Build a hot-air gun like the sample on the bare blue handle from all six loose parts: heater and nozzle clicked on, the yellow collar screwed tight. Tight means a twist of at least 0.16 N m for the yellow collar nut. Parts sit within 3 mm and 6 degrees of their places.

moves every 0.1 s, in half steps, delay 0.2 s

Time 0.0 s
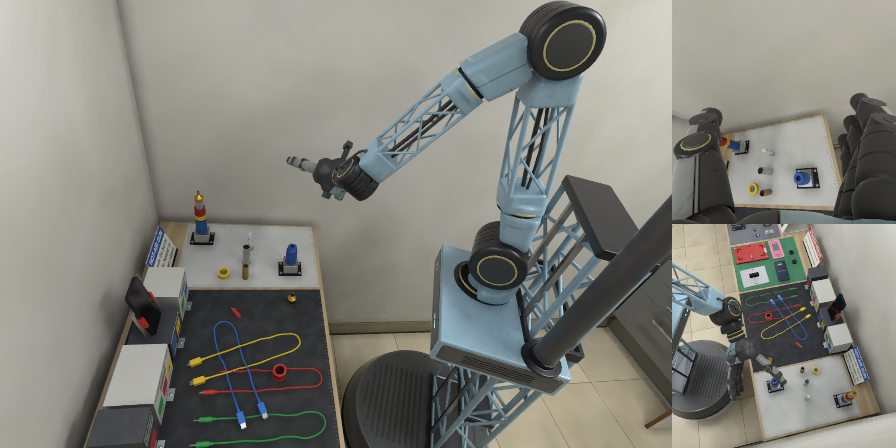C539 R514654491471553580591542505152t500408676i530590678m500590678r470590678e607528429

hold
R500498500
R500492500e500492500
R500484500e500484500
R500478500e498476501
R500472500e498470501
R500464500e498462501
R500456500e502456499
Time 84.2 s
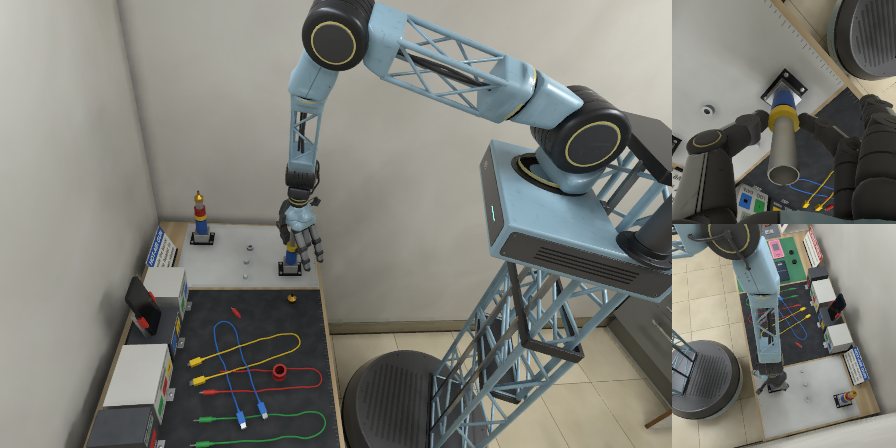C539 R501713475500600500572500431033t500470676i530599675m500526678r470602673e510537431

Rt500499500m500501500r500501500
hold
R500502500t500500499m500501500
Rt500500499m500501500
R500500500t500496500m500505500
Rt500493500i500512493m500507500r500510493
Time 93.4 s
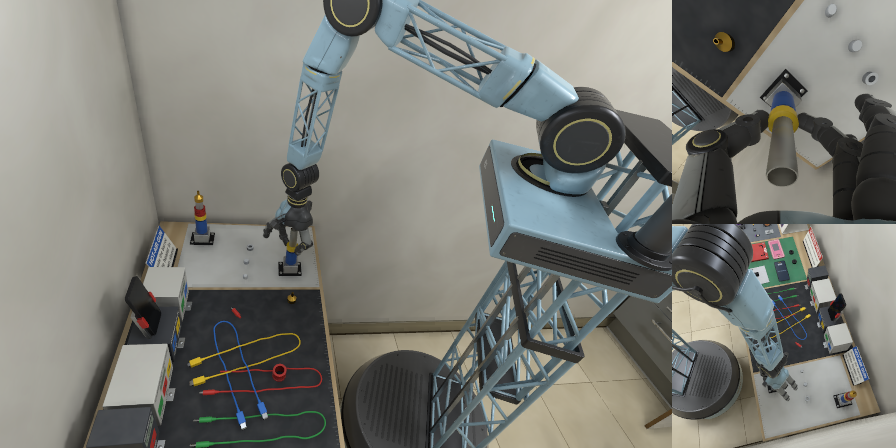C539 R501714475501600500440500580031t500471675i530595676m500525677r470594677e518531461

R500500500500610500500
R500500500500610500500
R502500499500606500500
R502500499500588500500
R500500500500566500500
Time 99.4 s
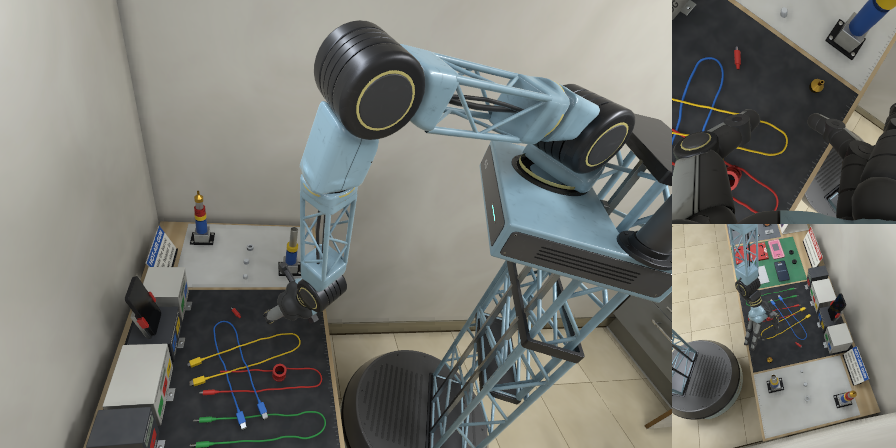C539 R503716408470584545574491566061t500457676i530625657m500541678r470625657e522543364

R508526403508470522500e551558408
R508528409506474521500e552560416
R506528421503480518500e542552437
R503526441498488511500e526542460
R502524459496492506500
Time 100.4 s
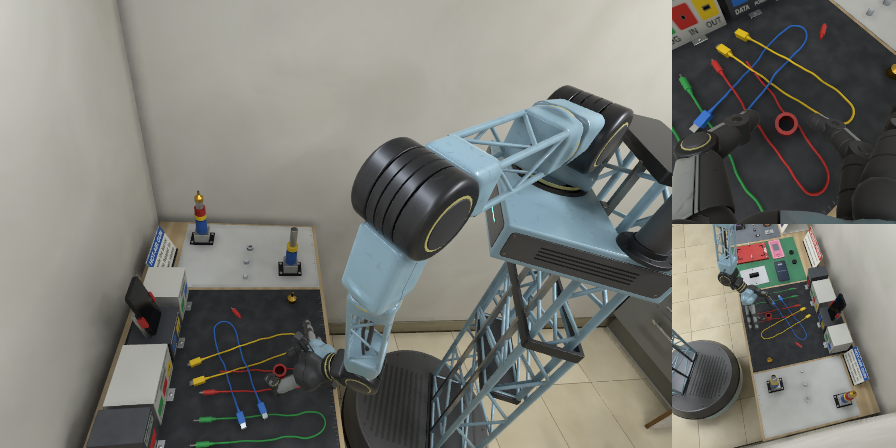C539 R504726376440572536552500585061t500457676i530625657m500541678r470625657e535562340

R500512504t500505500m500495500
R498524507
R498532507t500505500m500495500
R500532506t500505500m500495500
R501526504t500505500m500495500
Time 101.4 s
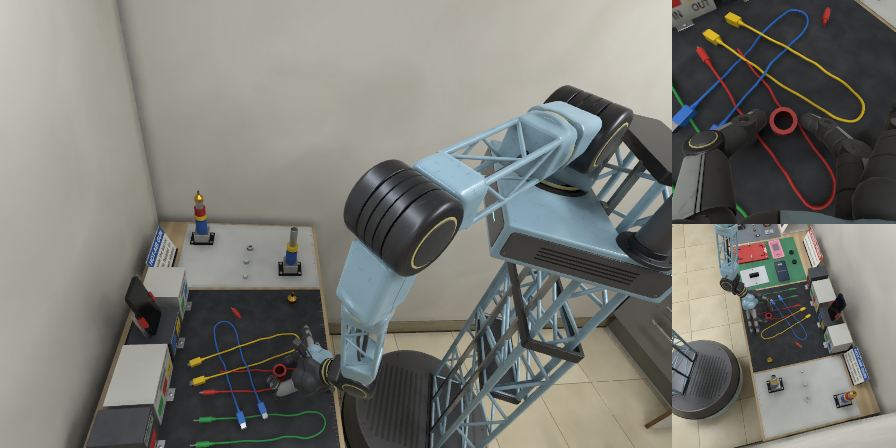C539 R504735377440572536552500585039t500467676i530625657m500530678r470625657e535571342

Rt500505500m500495500
R501500502t500502499m500497499
Rt500505498i500496503m500491497r500497502
Rt500508497i500493506m500486495r500493506
R501498502t500509497i500493506m500485495r500493506
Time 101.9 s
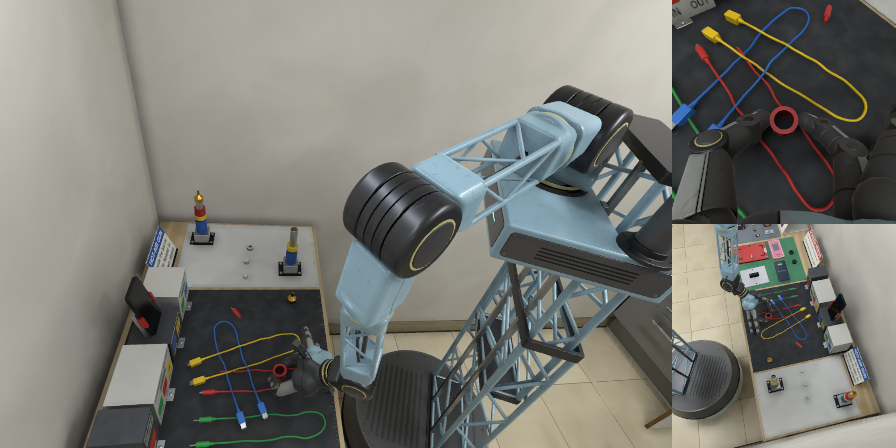C539 R504736377440572536552500585032t500471676i530623658m500526678r470624658e535572342

R500484506t500509497i500492506r500492506e501486497
R500468517i500492506r500492506e499470498
R499450543t500509498i500492506r500492506
R498440569i500492505r500492505
R497436589500498500500i500492505r500492505
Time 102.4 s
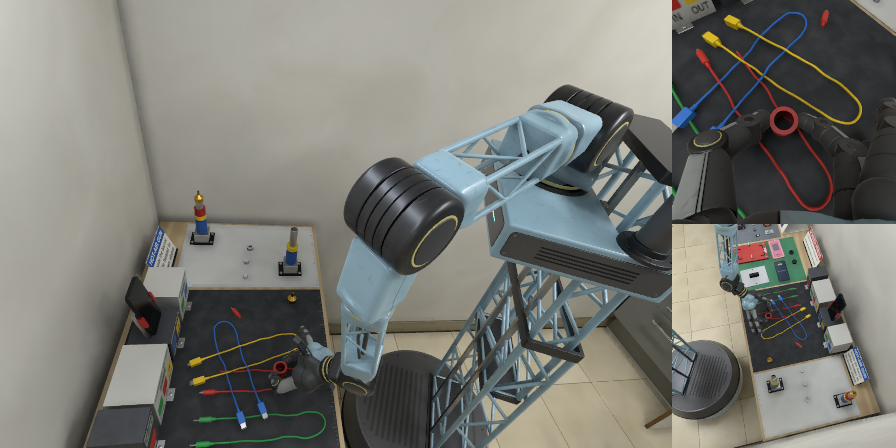C539 R504732380440572536552500586030t500472675i530613667m500526678r470613666e534566343

R498440597i500494504r500493504e468454546
R500442601i500493504r500493504
R498444601501498502500i500496502r500494503
R497446604e466466562
R497450606500498500500i500498501r500496501e468468563
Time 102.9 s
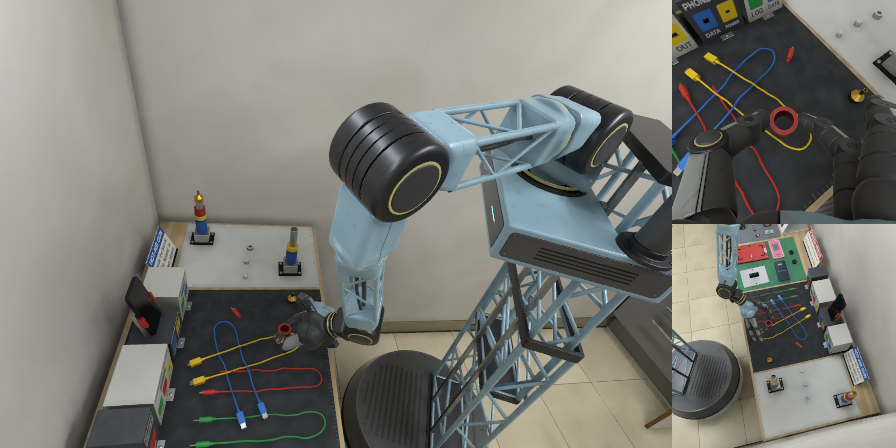C539 R504716403440572535551500586030t500472675i530602674m500526678r470602673e525554357

R498450603500498500500i500497501r500496501e469468570
R499450605502498499500e469466576
R498450608502498499500e472470579
R498454608500498500500i500497501m500485495r500499501e474470578
R497456606e477476586
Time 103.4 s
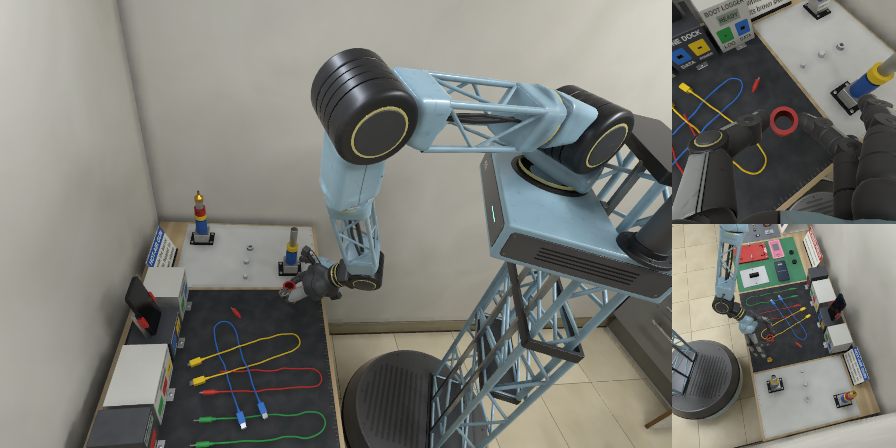C539 R503703430439572534549500587030t500472675i530597675m500526678r470595676e517545375

R500456607501498502500e478472588
R500458607501496502500e481476586
R498460603e486476582
R499468592e490478574
R498476580e492482565
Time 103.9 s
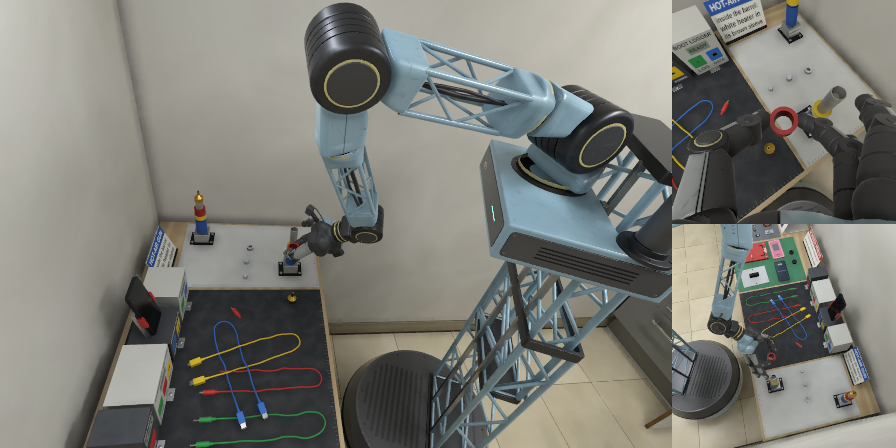C539 R503692457438571532547500588030t500472676i530595676m500526678r470595676e511538397

R499488560e495492553
R499494543e496498536
R500500522
hold
R500500500
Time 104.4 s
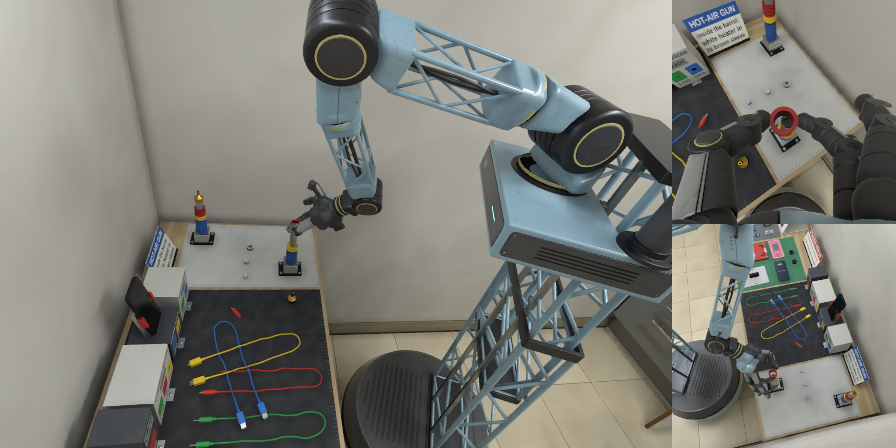C539 R503687474438571532547501589030t500472676i530595676m500526678r470595676e510536410

hold
hold
R499502503501500497500
R495504504
R495506504
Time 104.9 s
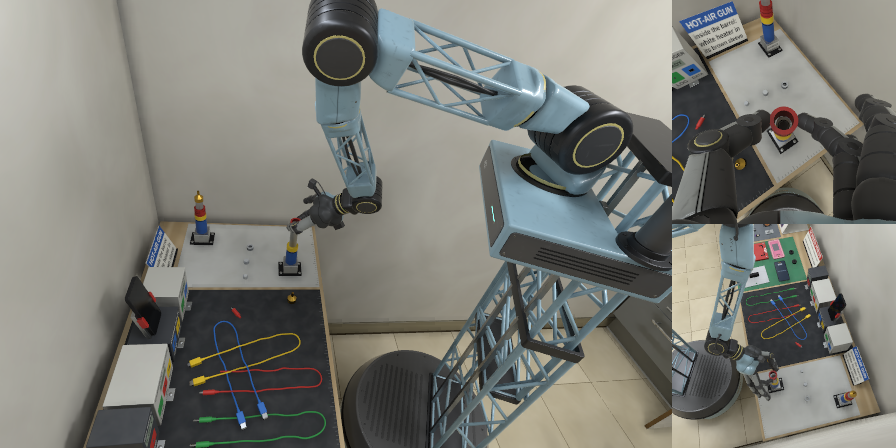C539 R503688475439572533547500588030t500472676i530595676m500526678r470595676e510537409

R498506501499500498500
R502508499
R502508499
R503516501
R500524500
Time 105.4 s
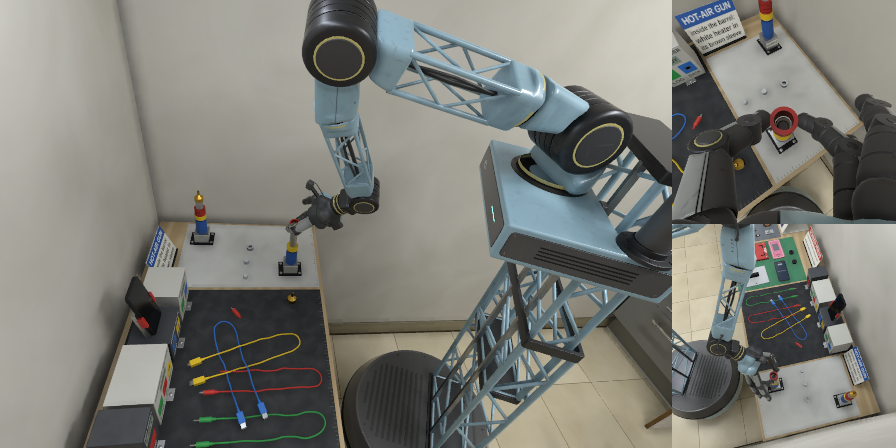C539 R502690475439572533547499588030t500472676i530595676m500526678r470595676e510538410

R500534500e494538500
R500540500e493544498
R500542500e494546500
R500542500e495546498
R500538500
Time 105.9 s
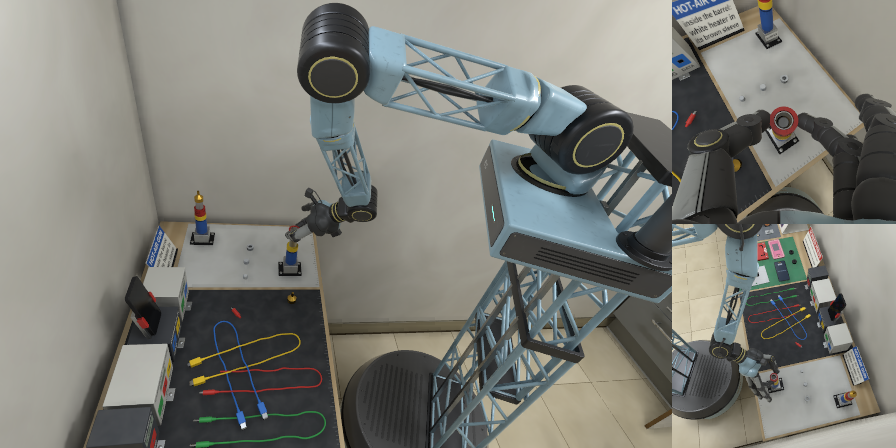C539 R502698475439572533547499589030t500472676i530595676m500526678r470595676e508547410

R502534499
R502526499
R501520502
hold
hold
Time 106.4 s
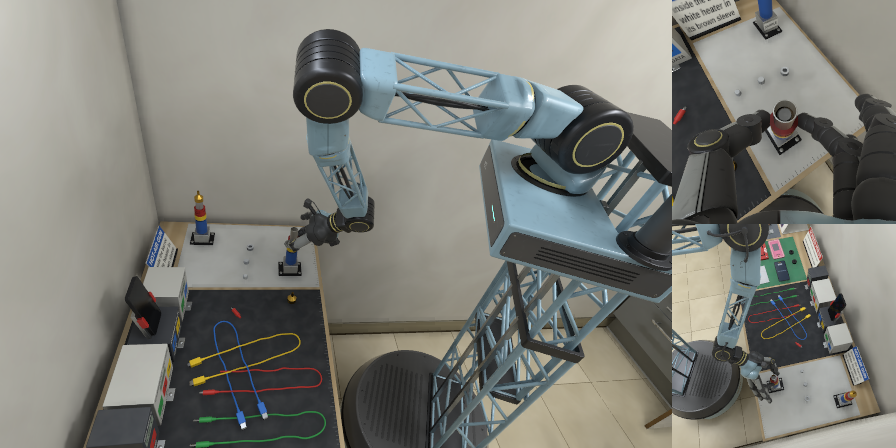C539 R502706475439572533547499589030t500472676i530595676m500526678r470595676e508555411

hold
Rt500507498m500489497
R502500499t500502499m500496499
Rt500499500m500501500
R501500497
R512496491t500499500
R526492479t500499500m500501500e502502482
R539492455501502502500t500497500m500502500e504508460
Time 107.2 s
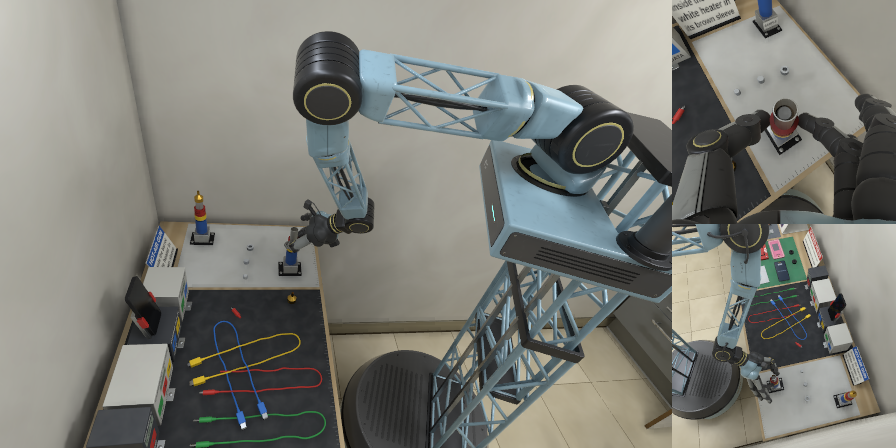C539 R503706474439572533547499589034t500471676i530595676m500527678r470595676e508555411

R541500433502506506500i500507497r500507497e505516440
R523516414503508507500i500518490m500502500r500517491e508524426
R504532409505510507500i500520489r500519489e515536420
R490548412505510507500i500516489m500501500r500516489e515542422
R487558420503510507500i500512490r500513490
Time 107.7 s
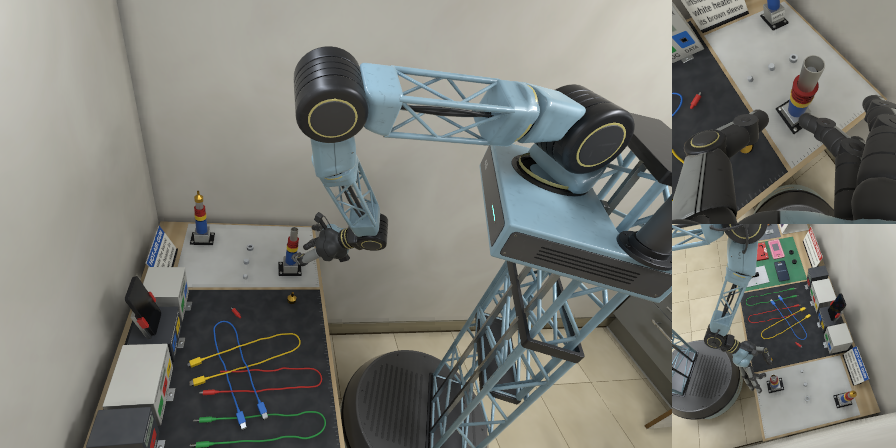C539 R509708457438569537551500586039t500468676i530610668m500530678r470609669e509559396

R488558434502508506500i500509493r500510492e516550445
R494554449501506504500
R496542461i500503497r500504497
R500532472i500501499
R501518487
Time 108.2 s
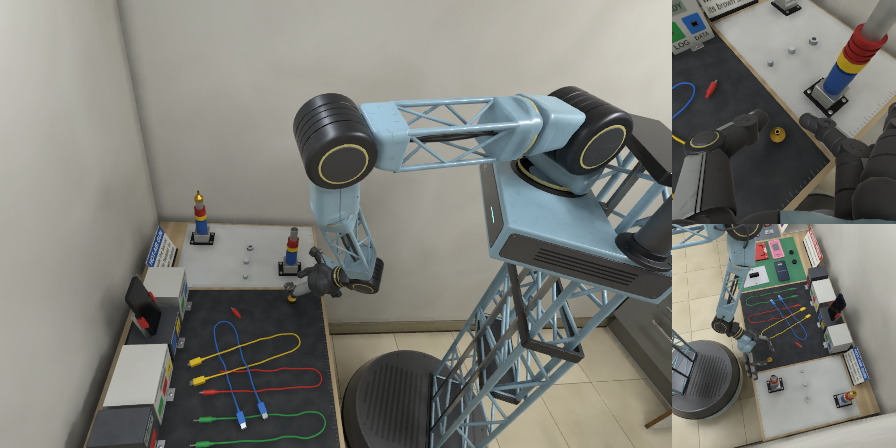C539 R507722441438566543556500583039t500468676i530624658m500530678r470624658e513571383

hold
hold
hold
R499512503t500501500m500498500
R498526505t500505500m500495500
R498534507e504534500
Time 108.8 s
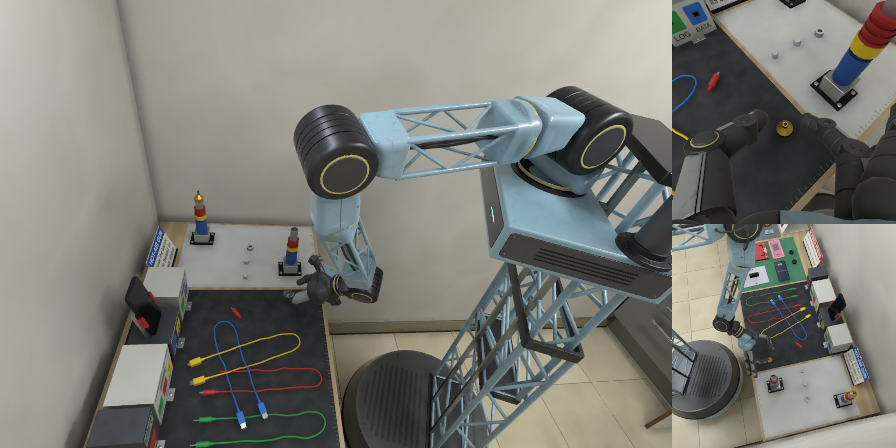C539 R507724440437566542556500583039t500468676i530625657m500530678r470625657e513574382

R498530505t500504500m500495500
R501526502t500504500m500495500
R501522502t500504500m500495500
R501516502t500504500m500495500
R500510500t500504500m500495500
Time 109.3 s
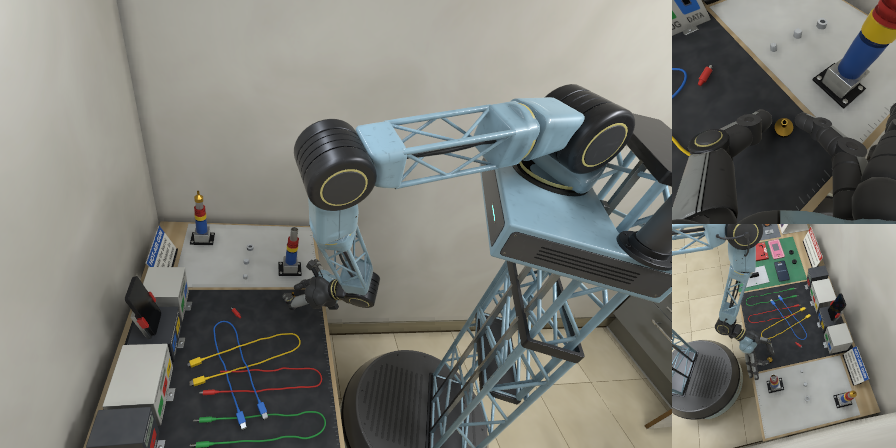C539 R507732441437566542556500583026t500473676i530625657m500523678r470625657e514581383

R502506499t500504500m500495500
R500504500t500504500m500495500
Rt500504500m500495500
Rt500504500m500495500
Rt500504500m500495500
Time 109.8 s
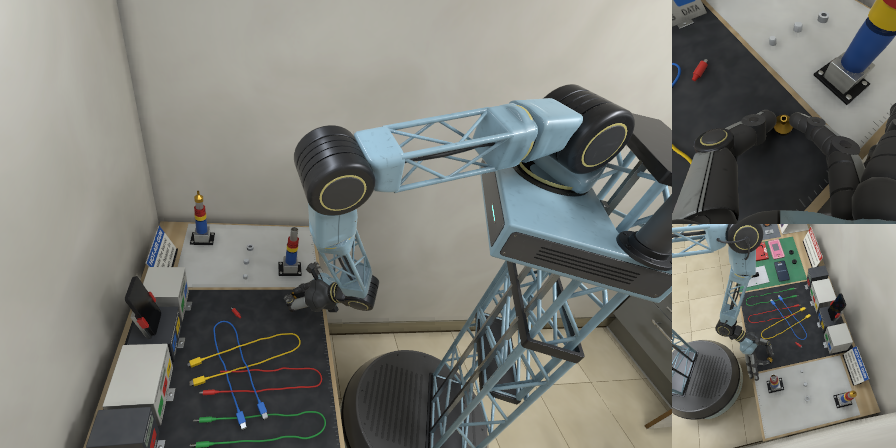C539 R507734441437566542556500583012t500480676i530625657m500515678r470625657e514582383

Rt500504500m500495500
Rt500504500m500495500
Rt500502499i500499501m500495498
Rt500507497i500494505m500487494r500496503
Rt500512494i500493506m500480489r500492507
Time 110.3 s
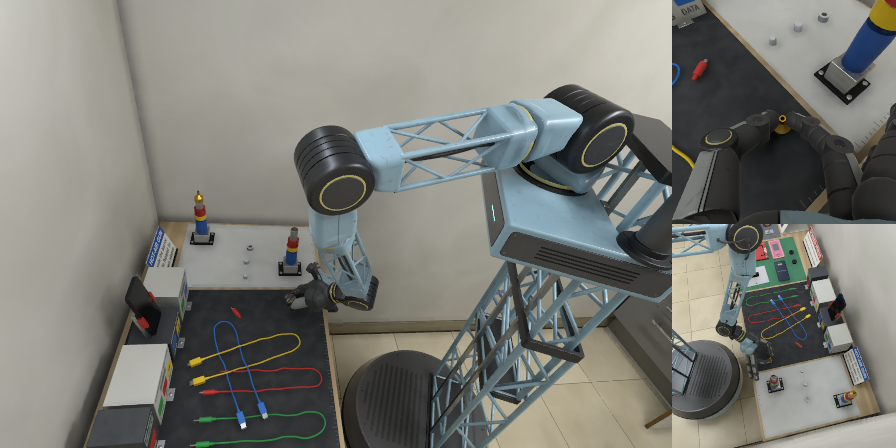C539 R507734441437566542556500583005t500483676i530625657m500511679r470625657e514582383

R500498500t500516492i500492506m500476486r500493506
R501482502t500524488i500492506m500465478r500492506
R500460506t500525487i500492506m500463476r500492506
R496432519500498500500i500492505m500462476r500492506e492440501
R496410534500496500500i500492505r500492505e490424508
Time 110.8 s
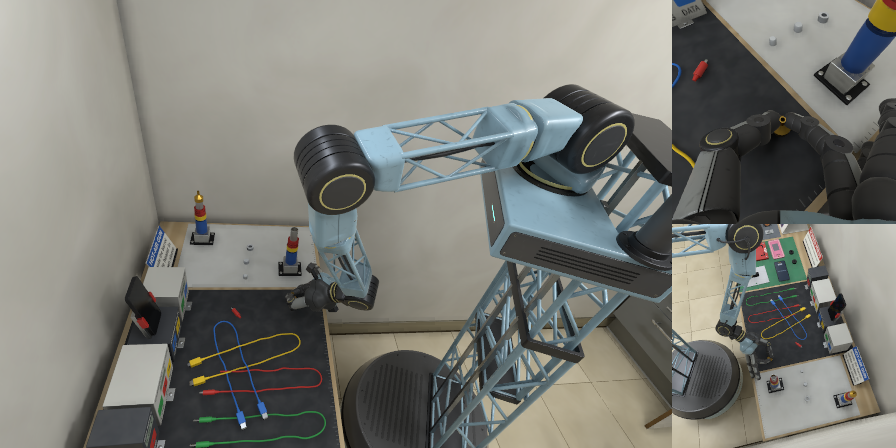C539 R507732441438566542556500583001t500485675i530614665m500509677r470615665e514579384

R494400547500494500500i500492505e488416524
R493398556501494502500i500492505
R492398563501492502500i500492505r500495503e490418542
R492400563500492500500i500494503r500494503e494414541
R491406567500492500500e496420546
